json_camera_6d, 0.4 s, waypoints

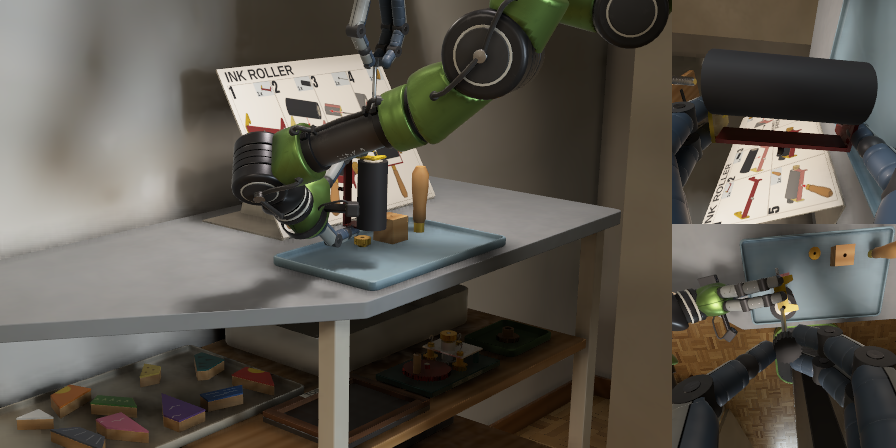R 56 -237 1586, -3 96 27, 65 -19 74, 10, tips 0 -14 144, 12 15 146, -12 11 146. L 24 -47 1646, 55 -20 81, -2 97 25, 102, tips 0 59 145, 12 -60 147, -12 -60 147. Base. Camera 473, 1 -97 -25
{"right": {"position": [0.056, -0.237, 1.586], "rotation": [-0.760, -0.197, 0.620, 0.650, -0.187, 0.737], "gripper": 0.010, "thumb": [0.000, -0.014, 0.144], "index": [0.012, 0.015, 0.146], "middle": [-0.012, 0.011, 0.146]}, "left": {"position": [0.024, -0.047, 1.646], "rotation": [0.836, 0.151, -0.527, -0.019, 0.969, 0.247], "gripper": 0.102, "thumb": [0.000, 0.059, 0.145], "index": [0.012, -0.060, 0.147], "middle": [-0.012, -0.060, 0.147]}, "base": [0.000, 0.000, 0.000]}

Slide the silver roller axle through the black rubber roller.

{"right": {"position": [0.056, -0.234, 1.585], "rotation": [-0.707, -0.219, 0.673, 0.707, -0.193, 0.680], "gripper": 0.000, "thumb": [0.000, 0.003, 0.136], "index": [0.012, -0.003, 0.138], "middle": [-0.012, -0.003, 0.140]}, "left": {"position": [0.024, -0.047, 1.645], "rotation": [0.836, 0.150, -0.527, -0.018, 0.969, 0.246], "gripper": 0.087, "thumb": [0.000, 0.032, 0.145], "index": [0.012, -0.040, 0.148], "middle": [-0.012, -0.038, 0.148]}, "base": [0.000, 0.000, 0.000]}
